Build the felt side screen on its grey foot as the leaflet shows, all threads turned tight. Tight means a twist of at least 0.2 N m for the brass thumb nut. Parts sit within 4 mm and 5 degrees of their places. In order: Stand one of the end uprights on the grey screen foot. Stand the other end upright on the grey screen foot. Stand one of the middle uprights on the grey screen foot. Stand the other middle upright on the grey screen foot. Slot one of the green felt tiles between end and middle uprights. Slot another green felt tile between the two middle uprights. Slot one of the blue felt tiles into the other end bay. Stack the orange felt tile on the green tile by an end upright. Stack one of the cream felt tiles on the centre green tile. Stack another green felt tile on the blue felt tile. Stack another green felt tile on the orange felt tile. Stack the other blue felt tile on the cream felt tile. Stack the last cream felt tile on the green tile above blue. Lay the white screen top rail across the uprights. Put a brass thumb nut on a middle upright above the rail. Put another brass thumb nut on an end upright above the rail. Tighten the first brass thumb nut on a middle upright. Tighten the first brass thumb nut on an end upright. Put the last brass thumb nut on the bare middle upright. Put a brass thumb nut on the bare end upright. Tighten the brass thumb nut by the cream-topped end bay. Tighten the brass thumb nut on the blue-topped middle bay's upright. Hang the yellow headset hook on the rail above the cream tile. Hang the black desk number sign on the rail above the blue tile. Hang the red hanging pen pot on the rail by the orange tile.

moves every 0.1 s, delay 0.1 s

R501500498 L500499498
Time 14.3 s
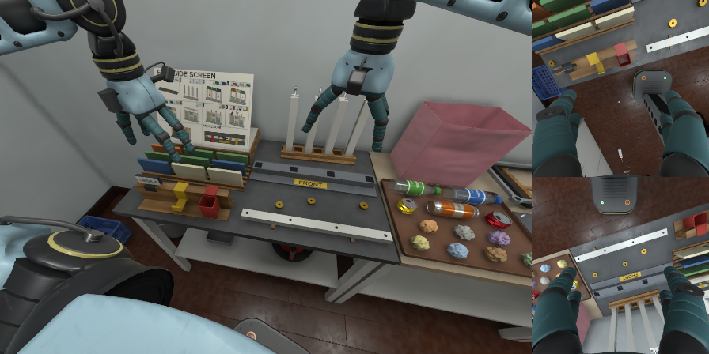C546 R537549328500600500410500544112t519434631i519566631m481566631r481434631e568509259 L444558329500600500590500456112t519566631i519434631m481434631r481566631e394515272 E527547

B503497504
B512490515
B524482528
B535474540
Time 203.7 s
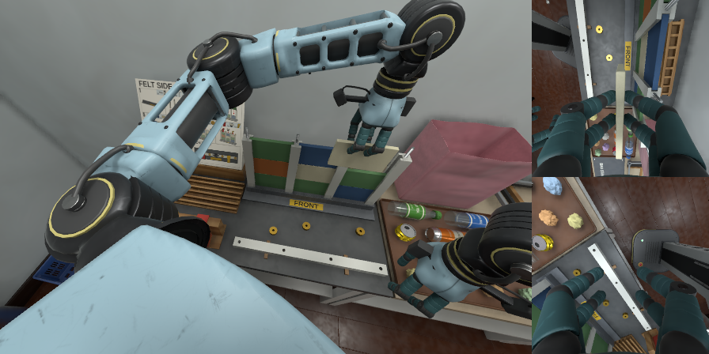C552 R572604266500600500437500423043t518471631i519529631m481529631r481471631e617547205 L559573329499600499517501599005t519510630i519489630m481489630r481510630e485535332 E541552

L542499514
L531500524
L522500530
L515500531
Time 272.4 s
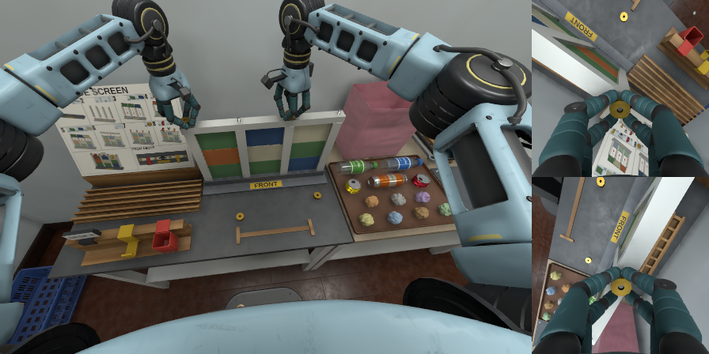C554 R517582365500600500445500583000t519494631i519509631m481514631r481488631e569535308 L443582355500600500429500430001t519507631i519490631m481489631r481510631e410539287 E494555

Rt500503498i500494497m500491497r500508498 Lt500495497i500510495r500488495
Rt500503498i500494497m500492497r500508497 Lt500494497m500511495
R501499498500513500500t500504497i500493496m500491496r500509496 L501499498500514501500i500508497r500492497
R501499498500537500500t500505497i500491495m500489495r500510495 L501499498500537501500
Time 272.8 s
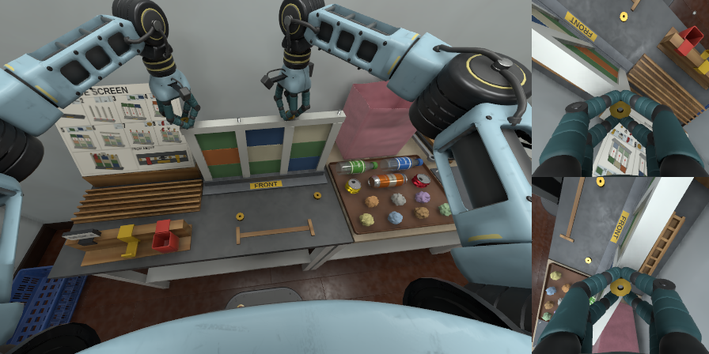C554 R517582365500600500445500584000t519495630i519507630m481511631r481490631e569535308 L443582355500600500428500430000t519506630i519494630m481492630r481506630e410539287 E494555

R501499498500559500500i500491496m500489496 L500499499500559500500r500491497
R500499498500571500500i500491496m500490496r500510496 L500499499500571500500i500510496r500489495
R500499498500576500500t500507497i500490495m500491496r500509496 L500499498500576500500t499493497i500511495m500511495r500487494
R500499498501577500500i500488494m500489495r500511495 L501499498500578500500t499492497i500513494m500513494r500486493
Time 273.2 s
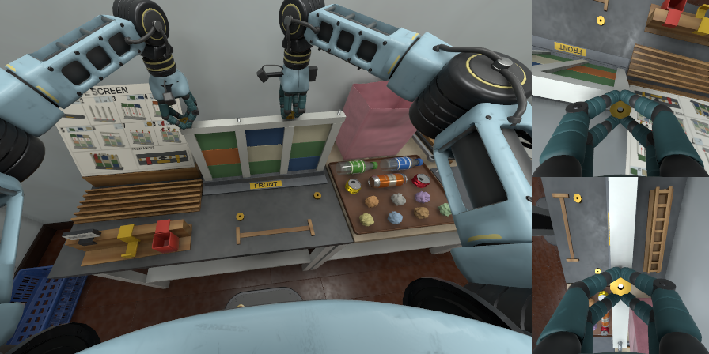C554 R517582365500600500506500600000t519495630i519507630m481507629r481494629e568535308 L443582355500600500401500487000t519506630i519494630m481493630r481506631e410539287 E494555

R500499498501578500500t499508497i500487494 L501499498500578500500t499492496i500513493m500514493r500485492
R501499498501578500500t499508496 L501499498500578500500i500514493
R501499499500578500500m500489495r500511495e496495499 L501498498500578500500t499492496
R501498499500578500500t500507497m500489495 L500498498500579500500
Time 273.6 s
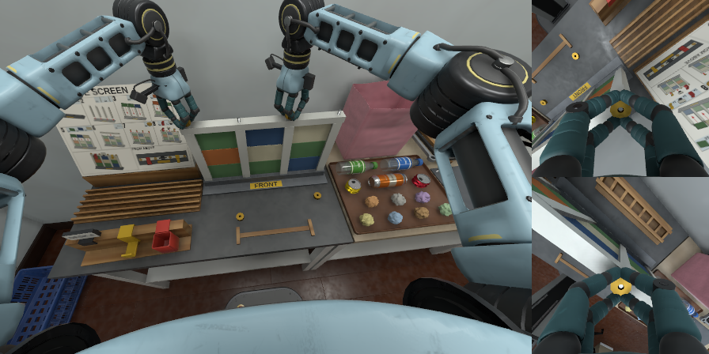C554 R517582364500600500581500558000t519497629i519504629m481506629r481495629e569534308 L443582355500600500427500569000t519505630i519494630m481496629r481503629e410540287 E494555

R500498498500578500500 L500498498500579500500
R500498498501578500500 L500498498500578500500
R500498498501578500500t499507497r500511495 L501498498501578500500
R501498498501578500500 L501498498501578500500
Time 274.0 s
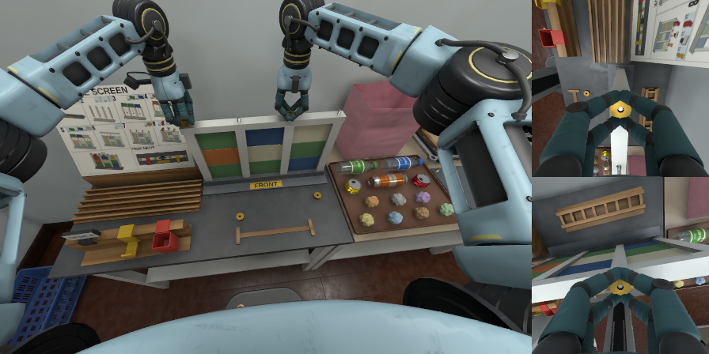C554 R517582365500600500596500473000t519498629i519504629m481505629r481495629e569533307 L443582355500600500508500600000t519505630i519494630m481496629r481503629e410540287 E494555

R501498497500578500500 L501498498500578500500
R500498497500578500500 L500498498500578500500
R500498498500578500500 L500498498500579500500
R500498498500578500500 L501498498500579500500
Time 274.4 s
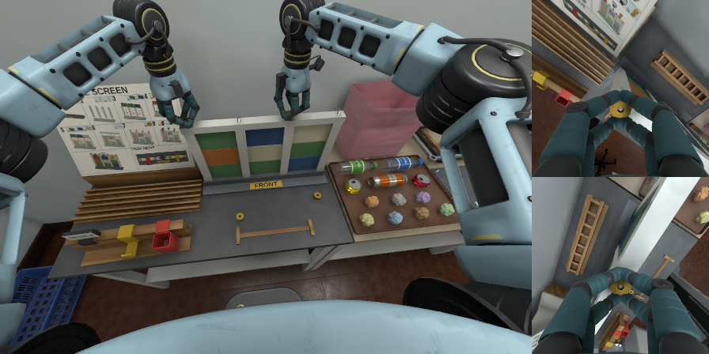C554 R517582364500600500540500408000t519498629i519504629m481506629r481496629e569532307 L443582355500600500583500556000t519504629i519495630m481496629r481503629e410540287 E494555

R500498498500578500500 L501498498500579500500
R500498497500578500500t499506497i500491496m500490496r500508496e495495500 L500498498500578500500t499495498i500511495m500509496r500490495
R500498497500578500500t499509496i500490495m500489494r500509495 L500498498500578500500t499497499i500509496m500507497r500491496
R500498497500578500500i500490495m500487494 L500498498500578500500t499497498i500512494m500507496r500488494
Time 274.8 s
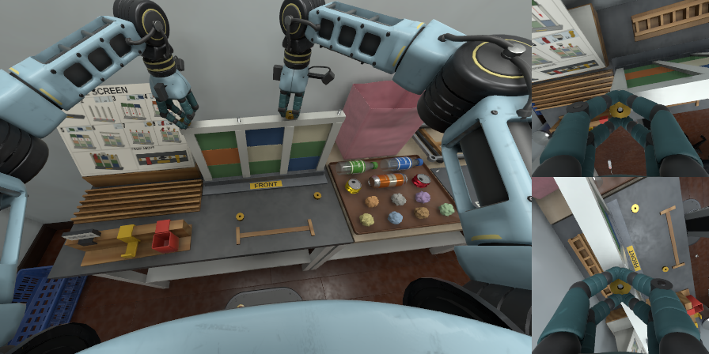C554 R517582365500600500454500411000t519494631i519502628m481507630r481498628e568530307 L443582355500600500596500471000t519501628i519493630m481498628r481506630e410540287 E494555

R500499498500579500500 L501498498500579500500t499497498i500514493m500508495r500484492
R500499498500579500500 L501498498500579500500i500516492m500508495r500482491
R500499498500580500500t499514494 L501499498500580500500m500506497
R500499498500580500500m500484492 L501501498499580500500
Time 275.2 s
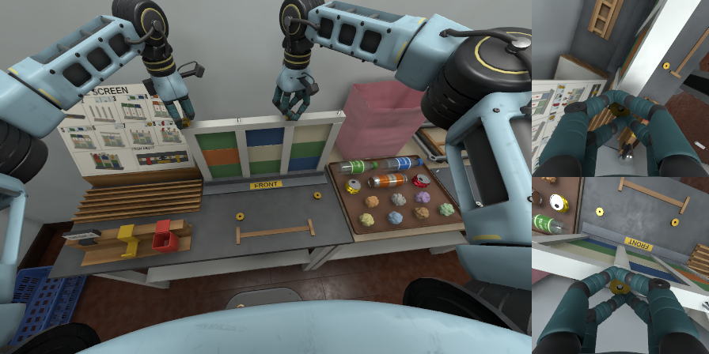C554 R517582365500600500402500478000t519489633i519497626m481510631r481504626e568529307 L443581355500600501538501407000t520497626i519490631m481504625r481511633e410540287 E494555

R500500499500567500500m500481491r500501499 L501503499499566500500i500519491m500503499
R499499500500543500500t500519492i500499500 L501504500499542500500
R499499499r500496502
R498502499500508500500i500498499
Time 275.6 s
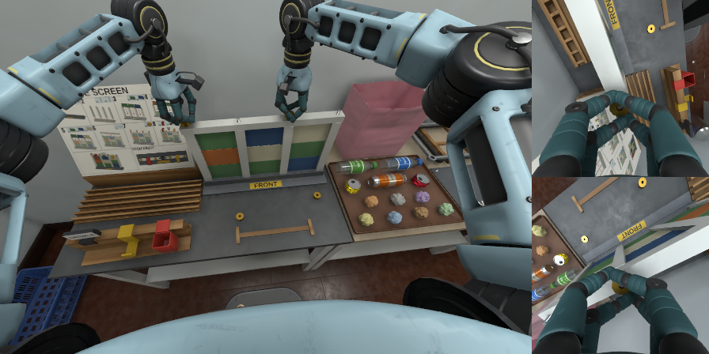C554 R517582365500600500410500544000t519489633i519496626m481514633r481506623e567528307 L443581356500600500472500404000t519498626i519491631m481505625r481511633e410541288 E494555

hold
hold
hold
Lm500502500
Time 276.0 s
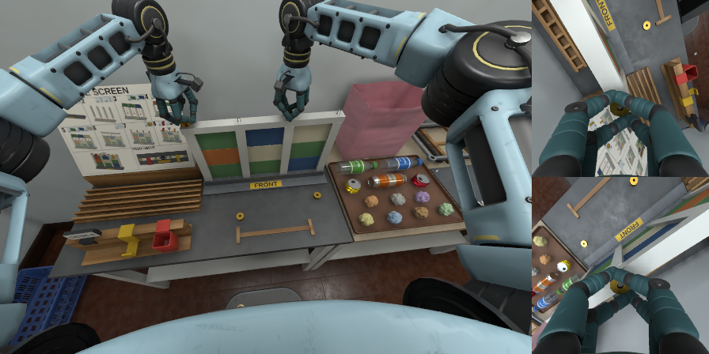C554 R517582365500600500412500548000t519490633i519498626m481513633r481505623e567528307 L443581356500600500468500405000t519498626i519489632m481505624r481512633e411541288 E494555

Rt500510495i500501501m500485493r500494504 Lt499504502i500513493m500496502r500484492
Rt500500498i500512504m500496497r500484507 Lt499513504i500501497m500486505r500496496
Rt500493498i500519505m500504498r500477507 Lt499519505i500493499m500478507r500505498
Rt500493499i500520506m500505499r500475508 Lt499521505i500493499m500475507r500505498
Rt500494499i500523507r500473508 L500503499t499523507m500471509r500504499
Ri500524507m500503500r500473507 Lt499523506i500497500m500468509
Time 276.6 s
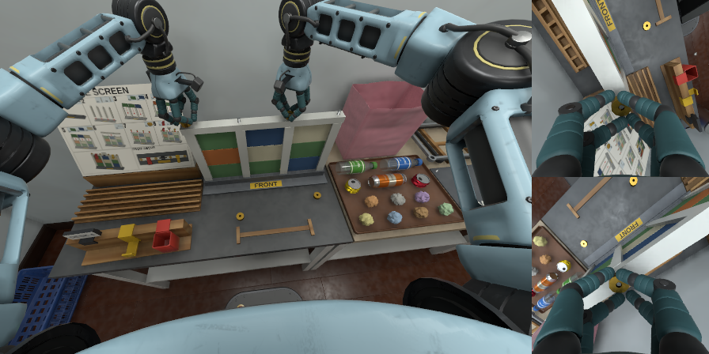C554 R517582365500600500412500548012t519483631i519511629m481517631r481491628e567528307 L443582356500600500468500405016t519516630i519483631m481491628r481517631e411541288 E494555

Ri500513503r500478505 Lm500484504
R502498498t500498500i500504500m500503500r500494501 L500498498t500502500i500497500m500497500r500502500
R501491497i500498499m500502500r500503499 L500492497t500496499m500504499r500502500
R502486495501498500500r500507499e498492498 L501486495500498500500t500495499i500498500
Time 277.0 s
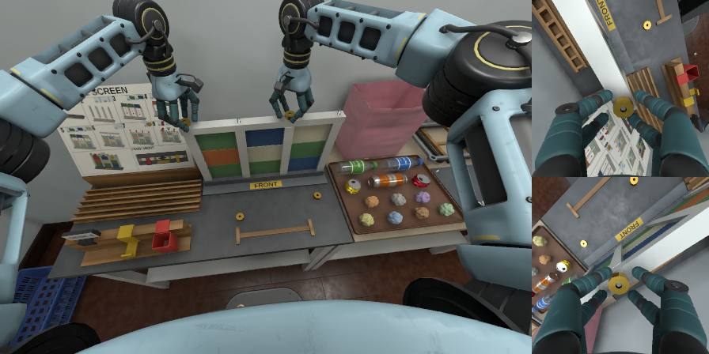C554 R517582365500600500412500548026t519481631i519522632m481519631r481474632e567528306 L443581355500600500468500405027t518524632i519481631m481477631r481519631e410541287 E494555

R505482485500488500500t500499500r500506499 L505482485500489500500e496491497
R511482472500477500500 L510482472500478500500t500498500e487491492
R518490456500463500500 L516490456500465500500
R523501444500453500500 L521501444500455500500
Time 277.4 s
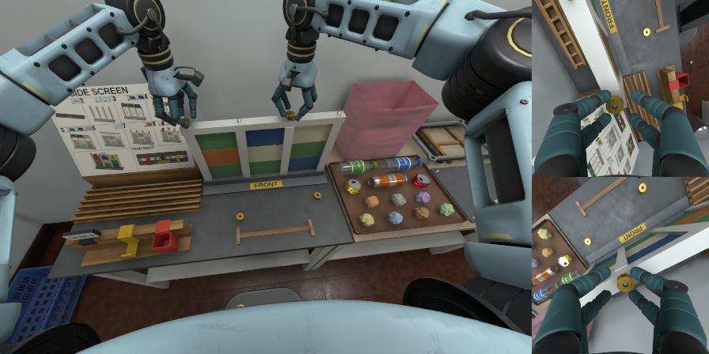C554 R520577358500600500404500528025t519480631i519521631m481520631r481479631e575523303 L446577348500600500488500401024t518520631i519480631m481479631r481520631e406538284 E494555

R526511438500445500500 L524511438500448500500
R527519440499441500500 L525519438499444500500
R527528450499439500500 L526529445499441499500
R528537462499439499500 L527538454499440499500
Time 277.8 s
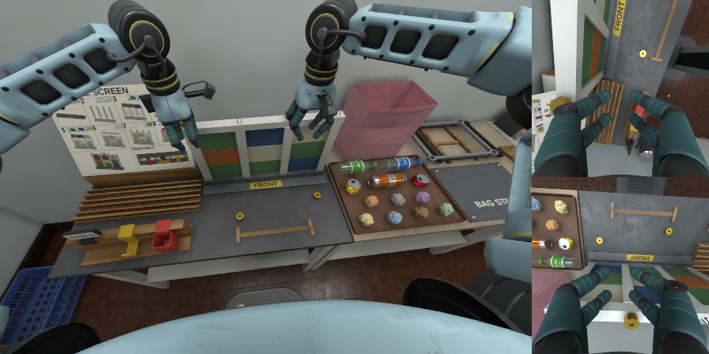C554 R528582340500600501406500465025t519480631i519521631m481520631r481480631e593526298 L454582330499600501547501412024t518520631i519480631m481480631r481520631e398541279 E494555

R527547476499438499500 L527548466499440499500
R527555487499438499500 L527555476499440499500e506518506
R527561494499438499500e517525493 L527560484500440499500
R527563498499439499500 L526563487500441499500
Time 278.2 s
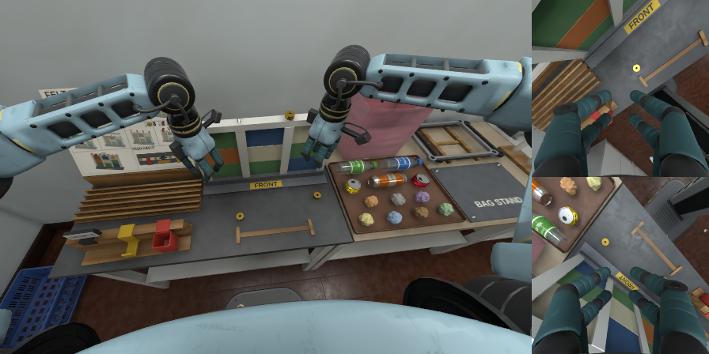C554 R537599334500600500452500412025t519480631i519521631m481520631r481480631e602535294 L463599321499600500593501462024t518520631i519480631m481480631r481520631e399547280 E494555

R527564501500439500500 L526563489500441499500
R526564502500440500500 L525564490500442499500
R523565505501442500500 L523565492501445500500
R520566508501446500500 L519566493501448500500
